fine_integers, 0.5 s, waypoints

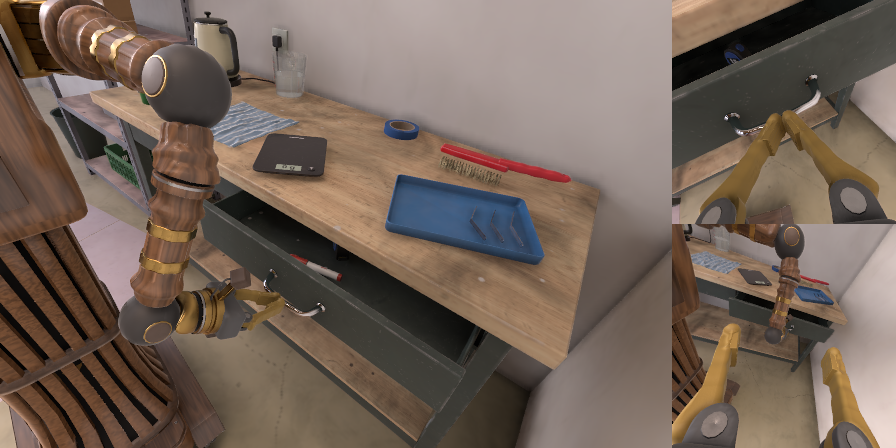R 444 -69 363, -13 95 -28, 99 15 6, 100. L 435 343 61, 10 87 -48, 99 -11 0, 0. Camera 756 138 546, -53 58 -61, 69 72 8
44353,-6895,36346,-12673,-15369,-10127,10000,43467,34337,6091,-16688,-14965,-9912,0

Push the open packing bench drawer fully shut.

44389,-6817,36304,-12695,-15373,-10134,10000,41611,46594,5878,-16608,-14922,-9905,0
